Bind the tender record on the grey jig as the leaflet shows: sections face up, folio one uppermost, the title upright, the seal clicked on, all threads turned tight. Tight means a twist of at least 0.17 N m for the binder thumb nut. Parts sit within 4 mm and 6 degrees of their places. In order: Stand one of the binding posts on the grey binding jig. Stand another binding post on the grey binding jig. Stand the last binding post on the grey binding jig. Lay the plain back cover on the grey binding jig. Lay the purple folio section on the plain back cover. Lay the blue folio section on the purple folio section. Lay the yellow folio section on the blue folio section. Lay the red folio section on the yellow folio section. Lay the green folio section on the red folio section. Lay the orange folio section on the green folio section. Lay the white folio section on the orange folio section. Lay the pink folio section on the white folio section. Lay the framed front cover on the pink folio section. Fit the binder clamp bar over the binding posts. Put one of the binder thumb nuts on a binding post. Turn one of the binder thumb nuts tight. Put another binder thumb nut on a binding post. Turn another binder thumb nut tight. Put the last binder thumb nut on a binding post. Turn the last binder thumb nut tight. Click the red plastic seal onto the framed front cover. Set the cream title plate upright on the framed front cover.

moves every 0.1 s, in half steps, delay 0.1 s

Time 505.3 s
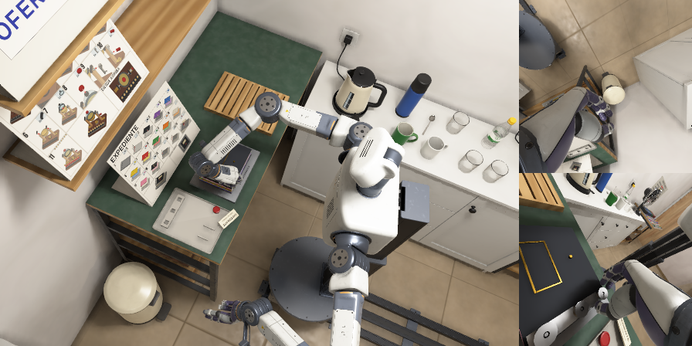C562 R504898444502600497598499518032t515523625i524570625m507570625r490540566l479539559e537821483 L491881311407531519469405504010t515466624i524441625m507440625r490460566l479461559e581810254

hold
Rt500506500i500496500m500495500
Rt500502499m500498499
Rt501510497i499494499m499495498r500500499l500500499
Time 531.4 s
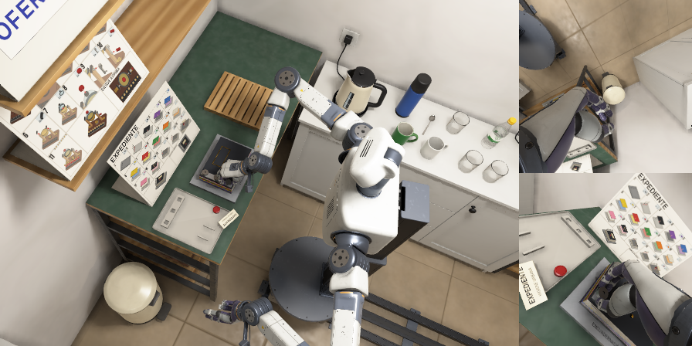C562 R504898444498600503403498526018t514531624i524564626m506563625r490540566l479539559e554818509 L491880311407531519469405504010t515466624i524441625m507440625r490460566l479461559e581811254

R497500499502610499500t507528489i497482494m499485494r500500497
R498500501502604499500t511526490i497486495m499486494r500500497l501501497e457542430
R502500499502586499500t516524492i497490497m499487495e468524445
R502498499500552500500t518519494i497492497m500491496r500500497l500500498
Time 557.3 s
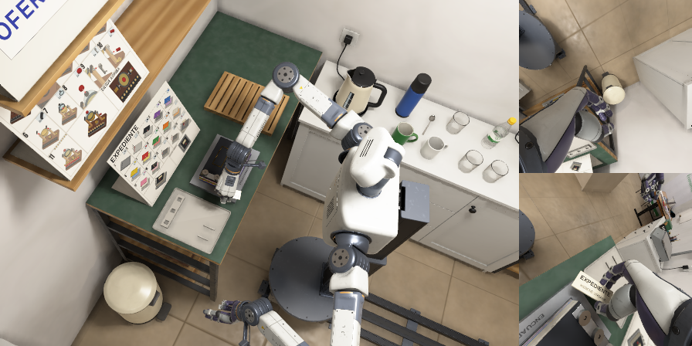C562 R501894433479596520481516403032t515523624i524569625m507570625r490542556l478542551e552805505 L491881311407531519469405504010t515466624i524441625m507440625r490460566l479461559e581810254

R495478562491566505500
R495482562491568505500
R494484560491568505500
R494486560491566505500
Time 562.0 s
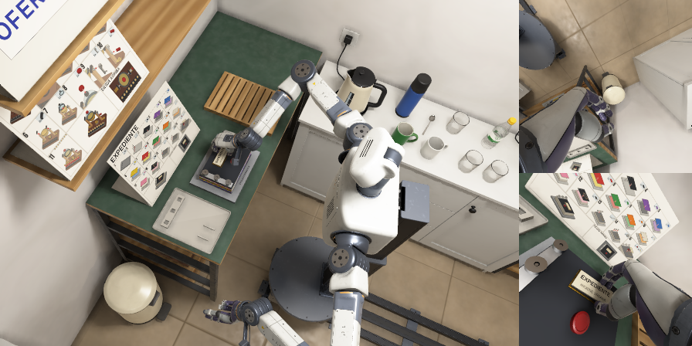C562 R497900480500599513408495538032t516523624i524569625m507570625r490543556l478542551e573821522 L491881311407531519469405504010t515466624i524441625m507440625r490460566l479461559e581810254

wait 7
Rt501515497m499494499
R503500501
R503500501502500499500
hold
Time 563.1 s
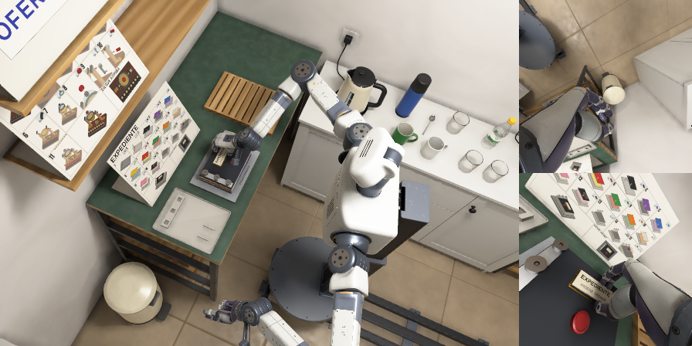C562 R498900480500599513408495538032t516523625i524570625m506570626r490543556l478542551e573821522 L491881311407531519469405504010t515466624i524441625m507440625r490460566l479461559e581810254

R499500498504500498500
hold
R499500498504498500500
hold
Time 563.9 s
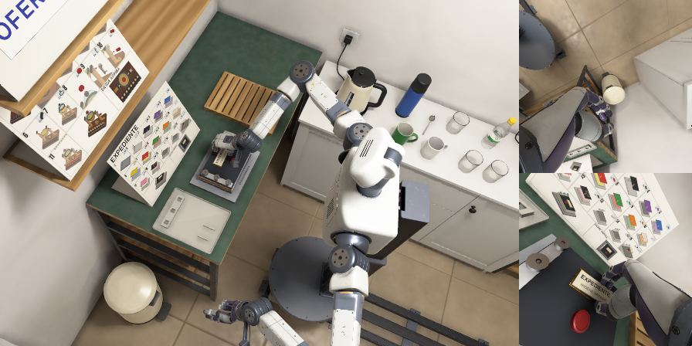C562 R498900480502599516407495537032t516523625i524570625m506570626r490543556l478542551e571821521 L491881311407531519469405504010t515466624i524441625m507440625r490460566l479461559e581810254

hold
Rt500514497
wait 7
Rt500507499i499496500m500497499
Rt501500500i500499500m500499500
Rt500498500i500502500m500502500
Rt500496500i500504500m500504500
Rt500494500i500507500m500507500r500499502l500499501
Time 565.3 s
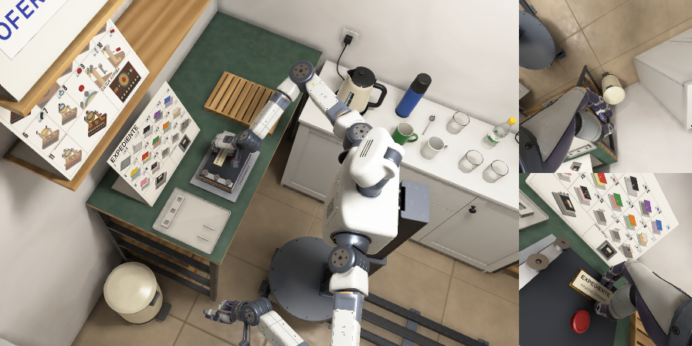C562 R498900480502599516407495537034t516521625i524571625m506571626r490543556l478542551e571821521 L491881311407531519469405504010t515466624i524441625m507440625r490460566l479461559e581810254

Rt500495500i500505500r500498504l501497503
Rt500498500i500502500m500502500r500499503l500499504
Rr500499506l500499503
Rm500499499l501499505
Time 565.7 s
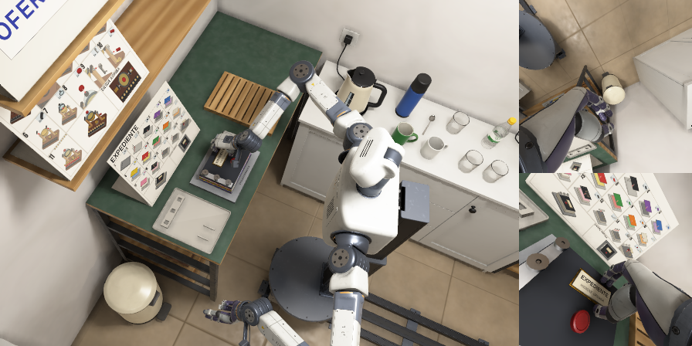C562 R498900480502599516407495537045t515517625i524577625m506577626r490541560l478540554e571821521 L491881311407531519469405504010t515466624i524441625m507440625r490460566l479461559e581810254

Rr500499505
Rr500500502l501500504
Rr500500502
R500496500l500500501
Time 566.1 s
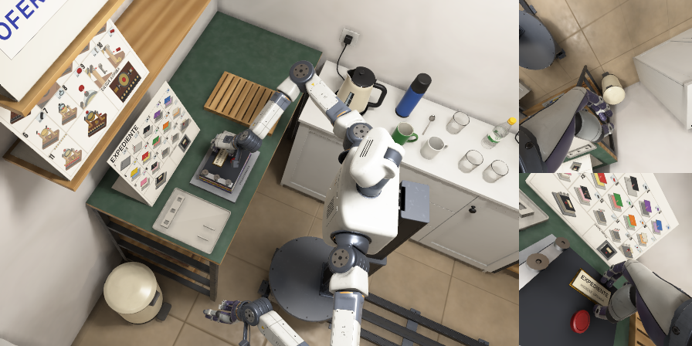C562 R498900480502599516407495537045t515517625i524576625m506576625r490540565l479539559e571821521 L491881311407531519469405504010t515466624i524441625m507440625r490460566l479461559e581810254

R500488500
R500478500
R500472500
R500472500
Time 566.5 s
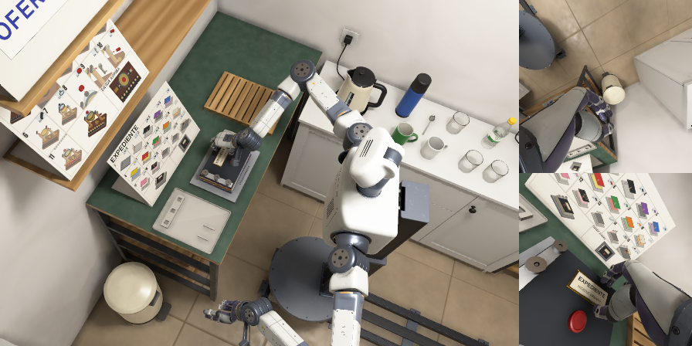C562 R498897480501599516407495537045t515517625i524576625m506576625r490540566l479539560e572820522 L491881311407531519469405504010t515466624i524441625m507440625r490460566l479461559e581810254

R500478500
R500486500
hold
hold
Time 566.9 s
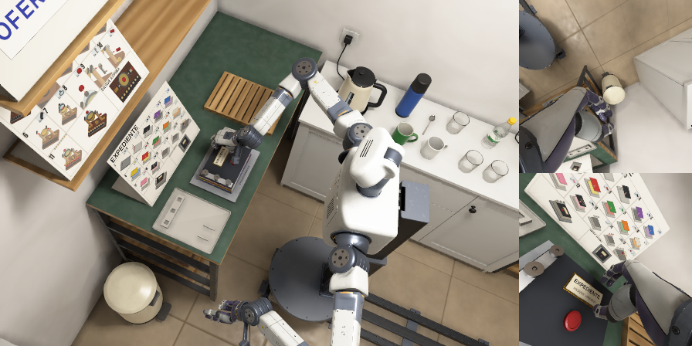C562 R498893480501599516407495537045t515517625i524576625m506576625r490540566l479539560e573819523 L491881311407531519469405504010t515466624i524441625m507440625r490460566l479461559e581810254

R500500500
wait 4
R508504507496500500500
R518508513492500502500e526496513
R527510520489502501500
R531510524488502502500
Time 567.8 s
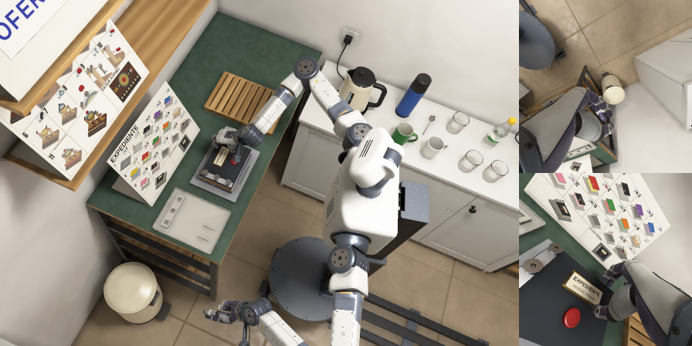C562 R500894481501599514407496537045t515517625i524576625m506576625r490540566l479539560e575818524 L491881311407531519469405504010t515466624i524441625m507440625r490460566l479461559e581810254

R534514525485502501500
R534514525485502501500
R527514520489500501500
R521516514494500501500
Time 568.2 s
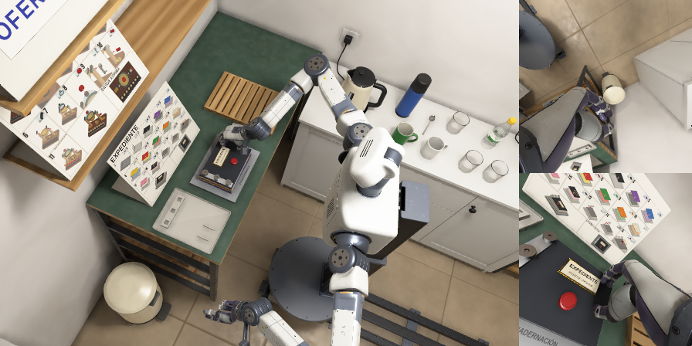C562 R507896487500600502408499539045t515517625i524576625m506576625r490540566l479539560e589819530 L491881311407531519469405504010t515466624i524441625m507440625r490460566l479461559e581810254

R510516506496500500500
R501514502
R496508497
R497504495
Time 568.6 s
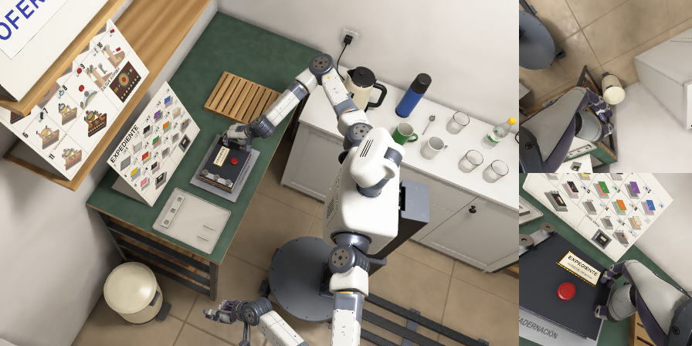C562 R509900488500600500408500539045t515517625i524576625m506576625r490540566l479539560e590820530 L491881311407531519469405504010t515466624i524441625m507440625r490460566l479461559e581810254

R500500496
R500500496
R497500495
R497500495
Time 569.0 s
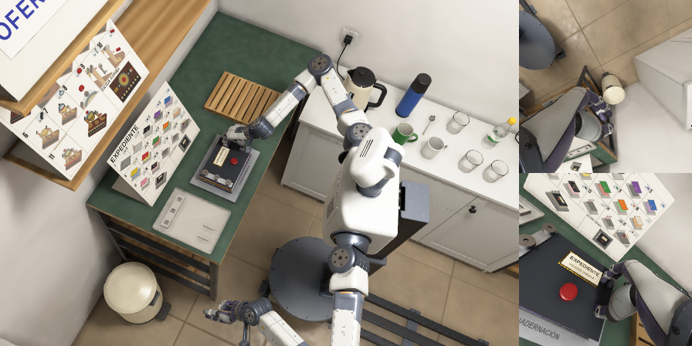C562 R509900487500600500408500539045t515517625i524576625m506576625r490540566l479539560e589820530 L491881311407531519469405504010t515466624i524441625m507440625r490460566l479461559e581810254

hold
R500496500
R501484502
R502474504
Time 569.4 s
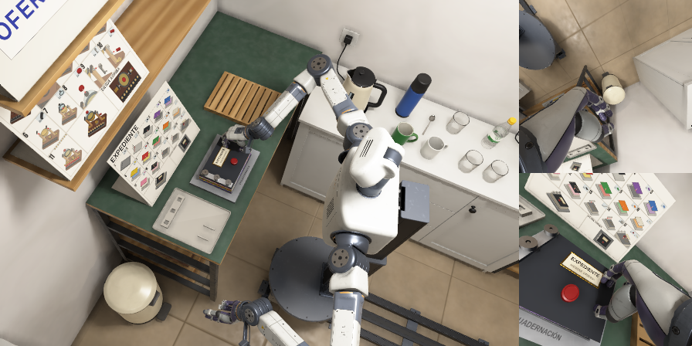C562 R508900486500600500408500539045t515517625i524576625m506576625r490540566l479539560e589820530 L491881311407531519469405504010t515466624i524441625m507440625r490460566l479461559e581810254

R501470502
R498470501
R500482500
hold
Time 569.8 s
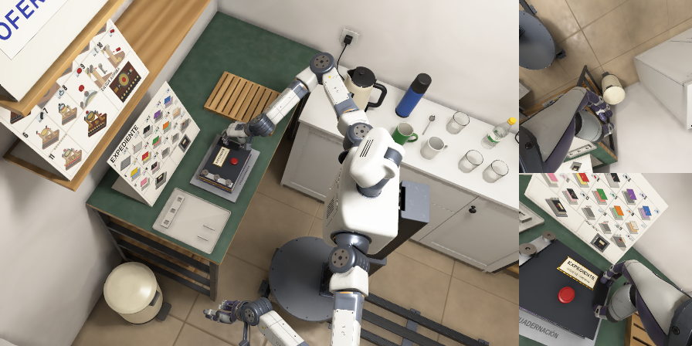C562 R508893487500600500408500539045t515517625i524576625m506576625r490540566l479539560e591818530 L491881311407531519469405504010t515466624i524441625m507440625r490460566l479461559e581810254

hold
hold
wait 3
R502486499t500489500i500512500m500512500 Lt500512500i500488500m500488500
R506468499t500483500i500518500m500518500 Lt500520500i500480500m500480500
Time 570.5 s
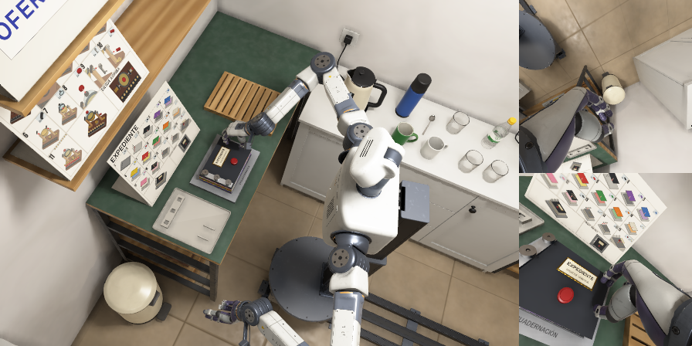C562 R509893487500600500408500539045t515516625i524577625m506577625r490540566l479539560e591818530 L491881311407531519469405504011t515466624i524441625m507440625r490460566l479461559e581810254

R521448497e522478506
R539434492
R557424487
R572422486m500501500
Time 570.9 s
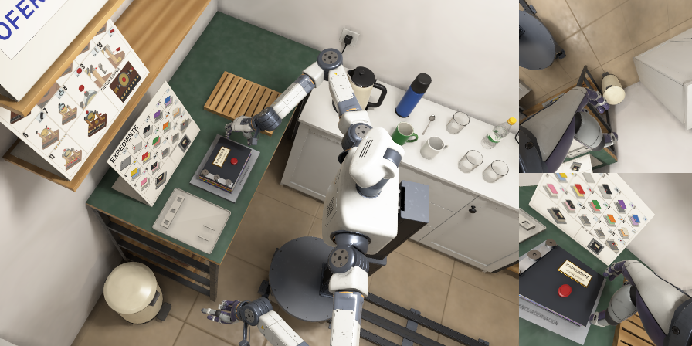C562 R517878485499600500408500539079t515500625i524594625m506594625r490540566l479539560e599813533 L491881311407531519469405504049t515485624i524421625m507421625r490460566l479461559e581810254

R574428485
R566438487
R550454491
R533470493
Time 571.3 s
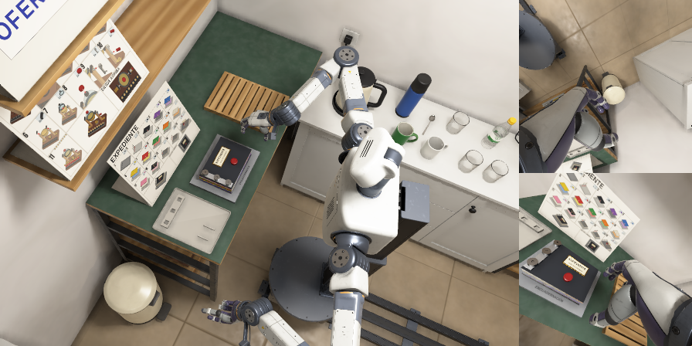C562 R530865483499600500408499539080t515500625i524594625m506594625r490540566l479539560e610812534 L491880311407531519470405504050t515486624i524421625m507420625r490460566l479461559e581810254

R514486497
hold
R500500500
hold
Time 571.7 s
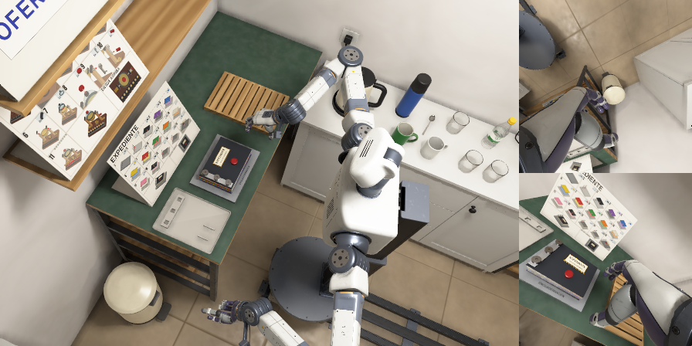C562 R533863482500600500408500539080t515500625i524594625m506594625r490540566l479539560e613812534 L491881311407531519469405504050t515486624i524421625m507420625r490460566l479461559e581810254

hold
hold
hold
hold
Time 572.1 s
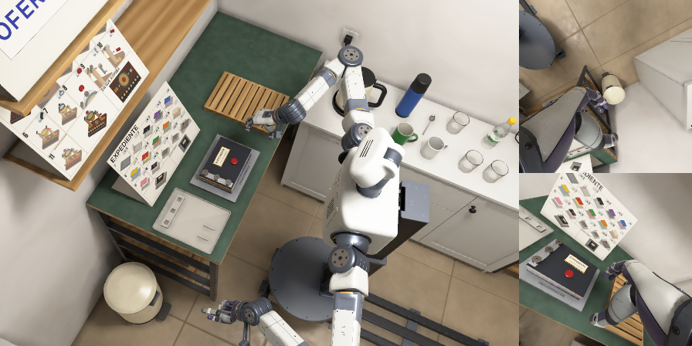C562 R533863482500600500408500539080t515500625i524594625m506594625r490540566l479539560e613812534 L491881311407531519469405504050t515486624i524421625m507420625r490460566l479461559e581810254

hold
hold
hold
